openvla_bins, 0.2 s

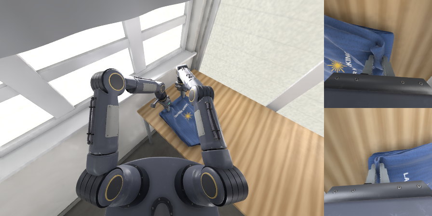R 168 -100 917, 15 69 71, 67 46 -59, 8. L 37 6 842, 28 57 77, -67 -46 58, 22. Base. Head 0 54. Camera 754, 0 -58 -81

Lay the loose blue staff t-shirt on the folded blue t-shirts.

128 128 128 128 128 128 13 128 128 128 128 129 127 28 128 128 128 128 128
